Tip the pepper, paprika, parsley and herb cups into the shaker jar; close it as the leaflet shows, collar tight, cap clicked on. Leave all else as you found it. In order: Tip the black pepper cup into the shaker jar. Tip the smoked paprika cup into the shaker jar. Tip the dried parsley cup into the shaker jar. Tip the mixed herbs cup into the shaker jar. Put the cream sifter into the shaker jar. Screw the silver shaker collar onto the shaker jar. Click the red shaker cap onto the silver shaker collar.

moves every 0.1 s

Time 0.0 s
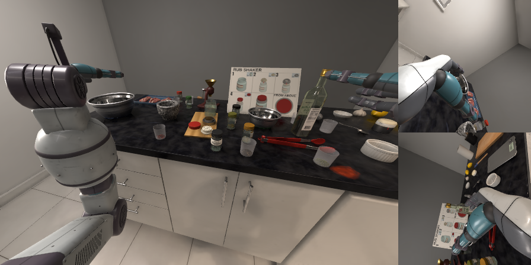C531 R592520336478500598591538520119t521486652i530630654m506630655e618611245 L411518378524511597597495477119t521513652i530370654m506370654e415626312

hold
R500498500e496501502 L500499500e505499501
R500495500e487503508 L500495500e516497503
R500491499e479503512 L500490499e524492504
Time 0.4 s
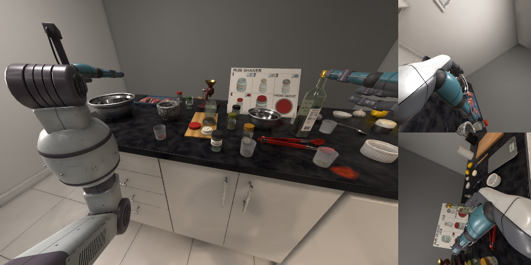C531 R592520337478500598590537520119t521486652i530630654m506630655e616613246 L411517378524511597597495477119t521513652i530370654m506370654e418626313

R500486499e476499512 L500486499e526487503
R499482500e476493511 L500482499e526483501
R499478500e477488511 L500478500e526479502
R500475499e477485513 L500475500e525475504
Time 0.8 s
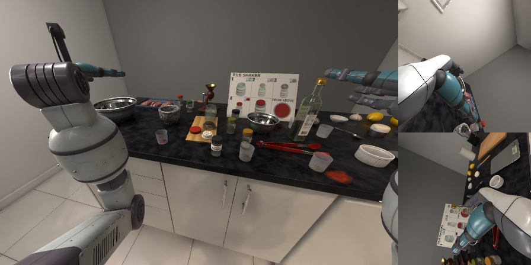C531 R593519338478500598591537520119t521486652i530630654m506630655e607618254 L412517380524511597597495477119t521513652i530370654m506370654e430627316

R500473500e478482514 L500473500e523472506
R500475501e481482511 L500474500501500500500e520474504
R500478500e485483507 L500477500e516477501
R500479500e487483505 L500479500e514478500
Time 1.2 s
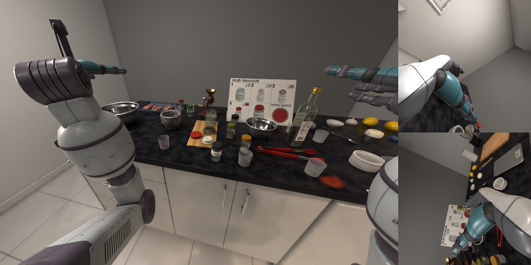C531 R594517340478500598591537520119t521486652i530630654m506630655e600618260 L412515381524510597597495476119t521513652i530370654m506370654e439624320

R500477500e487482506 L500478500e514477500
R500479500e487483504 L500480500e514478499
R499479500e487483504 L500479500e513477499
R500479500e488483502 L500479500e513477498
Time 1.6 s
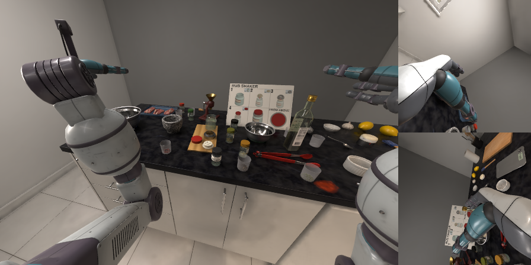C531 R595517342478499598591537520119t521486652i530630654m506630655e595621265 L413515384524510597597495476119t521513652i530370654m506370654e446624322

R500477499e487481503 L500478499e513475498
R500477499e487480503 L500477499e514475498
R499476500500500500500e487479503 L500476499e514474498
R499478500e487481501 L500478500e513475496
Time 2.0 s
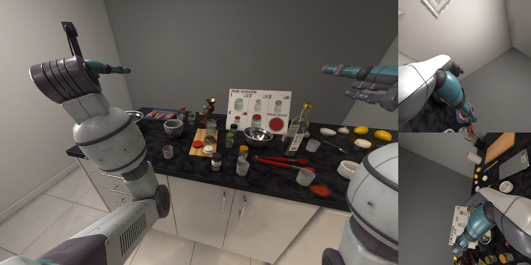C531 R595517344478499598591537521119t521486652i530630654m506630655e591621269 L414515386524510597597495477119t521513652i530370654m506370654e452622323

R500478500e487481500 L500478500500500499500e513475495
R500477499e486479500 L500477500e514474495
R500474499501500500500e485477501 L499475499e515472495
R499477500e484479499 L500477499e515474493
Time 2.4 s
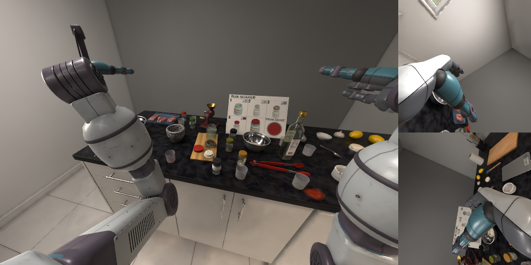C531 R597518348478499598591537521119t521486652i530630654m506630655e586622273 L415516389524509597597495477119t521513652i530370654m506370654e460621325

R499478500e484479498 L500478499e514475491
R500479499e484479497 L500478500501500500500e515475489
R500479499e483478497 L500479500e516474488
R500479500e481478497 L500479500e517473488
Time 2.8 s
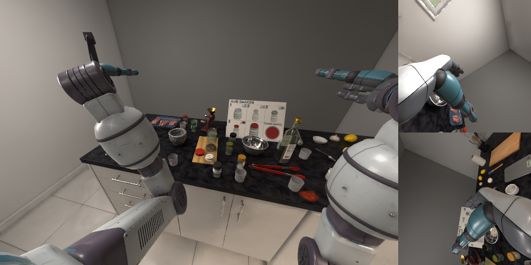C531 R599520353478498598591537521119t521486652i530630654m506630655e582626278 L418518395524509597597495476119t521514652i530370654m506370654e468623327

R500481500e480479495 L500481500e516473486
R500482500e478479494 L500481500e518473484
R500486501499501500500e476481492 L500485501499499500500e519474481
R500490502e475483488 L501490501e518477477
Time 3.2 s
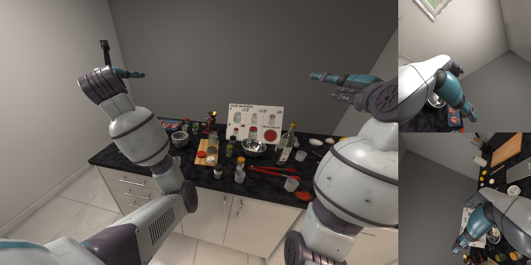C531 R602524361478499598591537521119t521486652i530630654m506630655e576628283 L421522403523509597597495477119t521514652i530370654m506370654e479622328

R501497502e476489492 L501495502499500500500e518483481
R501502502499500500500e478496499 L501500503499500501500e516489490
R500506504e486500504 L501505504e511497497
L501501502e504498501
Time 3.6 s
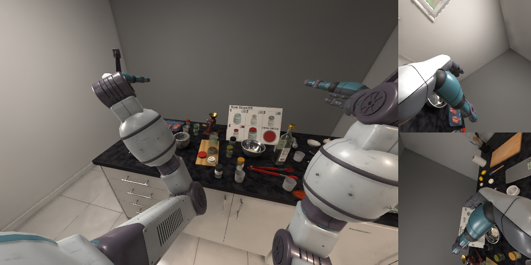C531 R604529366478500598591537521119t521486652i530630654m506630655e568629285 L423526408524511597597495477119t521514652i530370654m506370654e486621325

R500497500500501500500
hold
hold
R497504499499499499500t500503501i500497501m500497500e512504492
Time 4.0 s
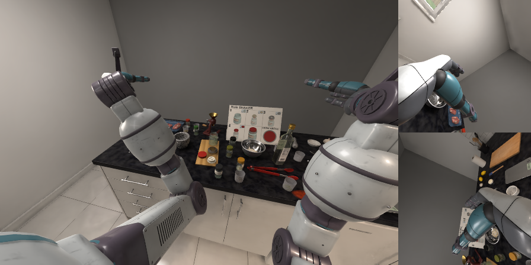C531 R604528366479500598591537520119t521486652i530630654m506630655e568629285 L423526407523511597597495477119t521514652i530370654m506370654e487621325

R494513501498498497500t500506501i500493501m500493500e526510480
R490527502496497495500t500510501i500490501m500490500e542518465
R486539501494495493500t500511501i500490500m500489500e550520454
R482549501492494492500t500511500i500490500m500489500e536522453
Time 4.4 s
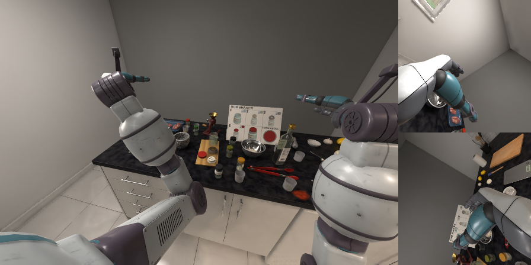C531 R599543366475510596593531521100t522498653i530618655m506619654e583636271 L423526407523511597597495477119t521514652i530370654m506370654e486621325

R479552502491493491500t500510500i500491500m500489500e515523459
R476555503491492490500t500509501i500495501m500497500e504523463
R476556504491492490500t500499500i500501500m500499500e502522464
R477557504490493490500t500501500i500499500m500498500e503518466
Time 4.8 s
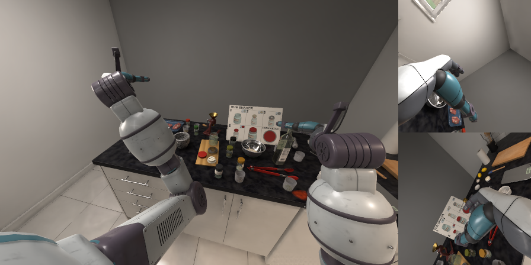C531 R589568368467527591594521527087t522505654i530612655m506613654e587646254 L423526407523511597597495477119t521514652i530370654m506370654e487621325

R478555504491493490500t500507500i500496500m500496500e503515469
R479556503491493490500t501524499i500486500m500491499e501514470
R478557503490493490500t500499499i500501499m500499500e491516474
R477554504491493490500t500493499i500503499e491513477
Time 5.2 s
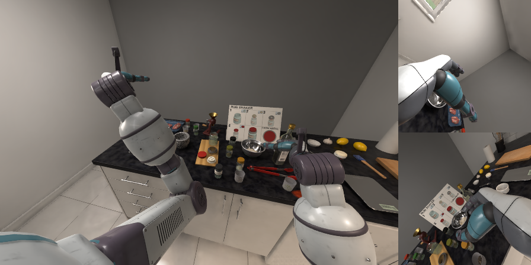C531 R580590369465542583593513533065t522519654i530603655m506606654e585652242 L423525407523510597597495477119t521514652i530370654m506370654e486621325

R476556505491493490500t499487500e496510478
R476557504490494490500m500502500e501507480
R477555504491494491500e501505483
R479551504492494492500e501504486
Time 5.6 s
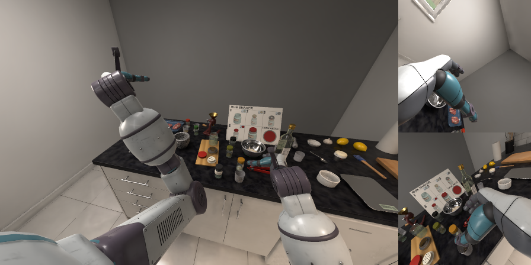C531 R569618371465560572591504542083t521506654i530610654m506610654e584656233 L423525407523510597597495477119t521514652i530370654m506370654e486621325

R481546503492494492500
R486533502494496494500
R491521502496497496500
R496510501
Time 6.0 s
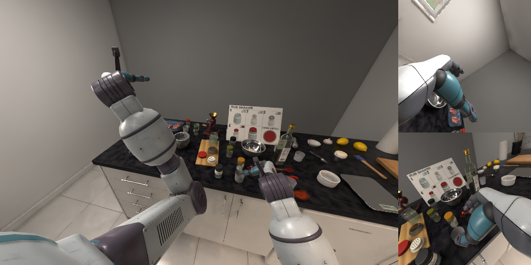C531 R564631371466568565589500546083t521506654i530610654m506610654e584657230 L423525407523510597597495477119t521514652i530370654m506370654e487621325

hold
hold
hold
hold
R497505500
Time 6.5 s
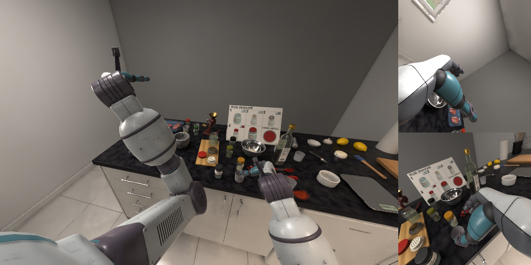C531 R564631371466568565588500547083t521506654i530610654m506610654e584657230 L423525407523510597597495477119t521514652i530370654m506370654e486621325

R493511501
R489520505
R488525509e491504496
R488527512e491503499
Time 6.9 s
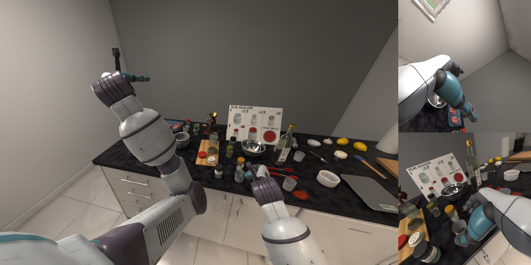C531 R560639373466568565588500547083t521506654i530610654m506610654e581659228 L423525407523510597597495477119t521514652i530370654m506370654e487621325

R490526514e490503501
R492523513e490503502
R494518511e493502502
R496511507
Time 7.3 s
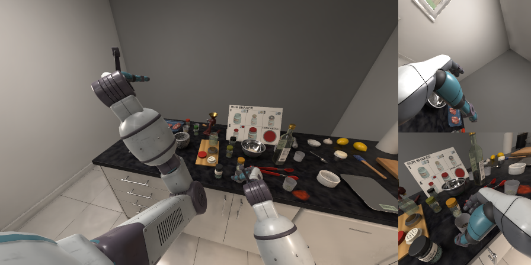C531 R556650379466568565588500547083t521506654i530610654m506610654e577660229 L423525407523510597597495477119t521514652i530370654m506370654e487621325

R498507504
hold
hold
R499500500
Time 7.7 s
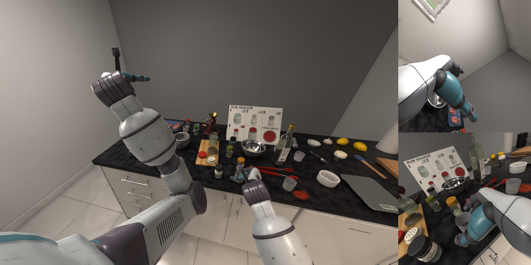C531 R556650380466568565589500547083t521506654i530610654m506610654e576660230 L423525407523510597597495477119t521514652i530370654m506370654e486621325

hold
R500500500
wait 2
R501500500
hold
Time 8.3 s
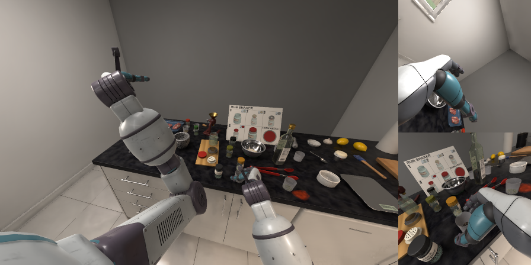C531 R556651380466568565589500547083t521506654i530610654m506610654e576660229 L423525407523510597597495477119t521514652i530370654m506370654e486621325

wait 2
Rt500502500i500496500m500497500
Rt500506500i500492500m500493500
Rt500509500i500489500m500490500
Rt500511500i500489500m500489500
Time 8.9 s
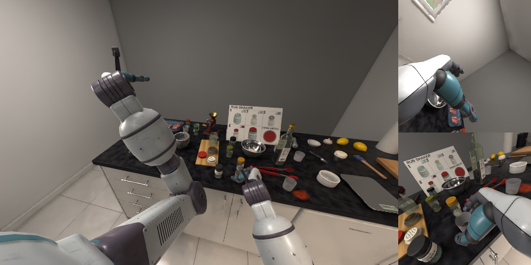C531 R556651380466568565589500547072t521511654i530603654m506604654e576660229 L423525407523510597597495477119t521514652i530370654m506370654e486621325

Rt500510500i500490500m500489500
Rt500509500i500495500m500495500
Rt500502500i500496500m500495500
Rt500502500
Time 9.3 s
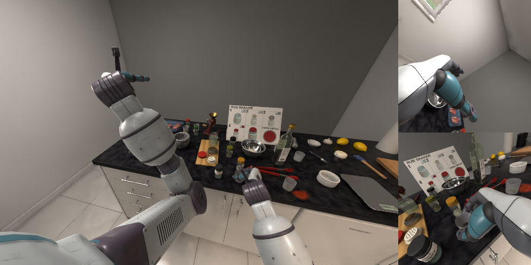C531 R556651380466568565589500547052t522522654i530594654m506594654e576660229 L423525407523510597597495477119t521514652i530370654m506370654e486621325

Rt500500499i500499500m500499500
Rt500505499i500497500m500499500
Rt500502500i500499500
Rt500503500
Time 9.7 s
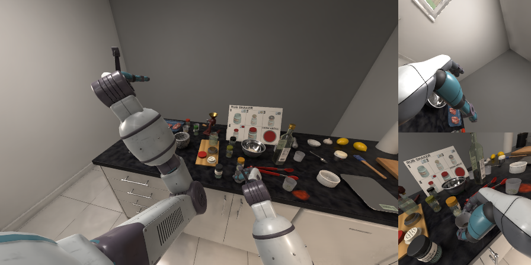C531 R556651380466568565589500547049t521523653i530592655m506592654e576660229 L423525407523510597597495477119t521514652i530370654m506370654e486621325

Rt500505500i500496500m500498500
Rt501508499i500495499m500497499
Rt500506499m500498499
Rm500497499
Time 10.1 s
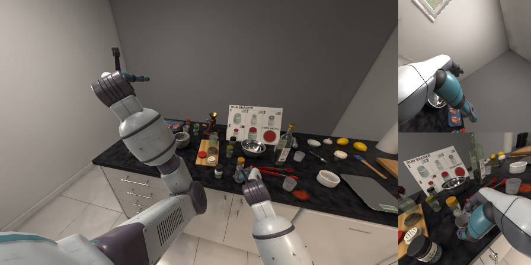C531 R556651380466568565589500547047t521524653i530591654m506591654e576660229 L423525407523510597597495477119t521514652i530370654m506370654e486621325

Rt500504500i500497500m500498500
Rt500503500i500498500m500499500
hold
Rt501502500
Ri500499500
R499500500
hold
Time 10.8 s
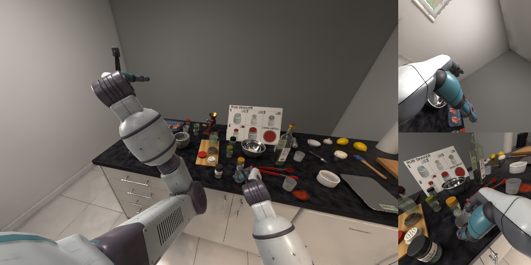C531 R556651380466568565589500547048t522523654i530592655m506591654e576660229 L423525407523510597597495477119t521514652i530370654m506370654e486621325

Rt500502500m500500501
hold
hold
R500496500
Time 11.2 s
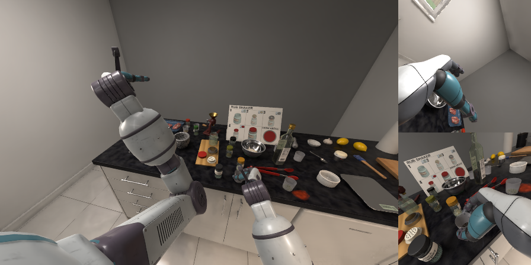C531 R556650380466568565589500547048t522523654i530592655m506591655e576660230 L423525407523510597597495477119t521514652i530370654m506370654e486621325

R500490500
R500478501i500499500m500499499
R499467503500499499500e505493518
R498455509500498497500e517484531
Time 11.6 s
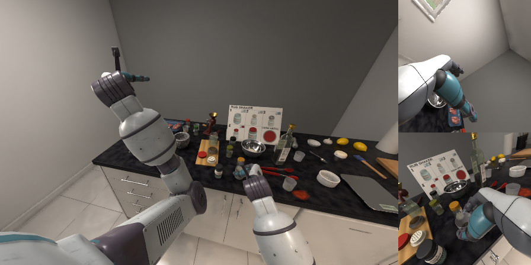C531 R555642380466568565588500547048t522523654i530592655m506591655e577658234 L423525407523510597597495477119t521514652i530370654m506370654e486621325

R497448516499498494500e528474542
R496443524499496491500e525468551
R494443529499495489500e515467554
R492446533499495489500e508466553
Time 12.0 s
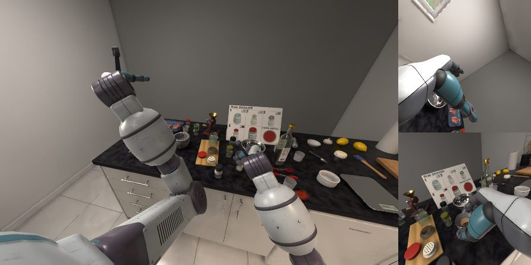C531 R554619390471573563585489551048t522523654i530592655m506591654e586646254 L423525407523510597597495477119t521514652i530370654m506370654e486621325

R491449536500494488500e507462552
R490458542500494487500e517453550
R490473548499494487500e523446547
R491485555500494487500e516447543
